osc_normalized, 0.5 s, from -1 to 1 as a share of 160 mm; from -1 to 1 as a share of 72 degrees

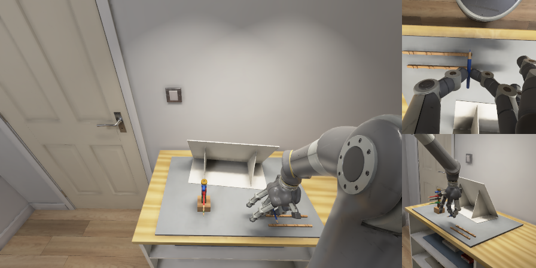R 441 -71 908, 0 -1 -100, -13 99 -1, 1, tips 0 -14 175, 30 95 176, 0 11 178, -30 97 175. Base. Camera 26 170 1574, 80 12 -59, 15 -99 0

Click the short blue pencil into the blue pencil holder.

[-0.163, 0.636, 0.286, -0.001, 0.001, -0.012, 1.00, 0.000, 0.000, 0.000, 0.000, 0.000, 0.000, 0.000, 0.000, 0.000, 0.000, -0.010, 0.001, 0.000, 0.000, 0.000]
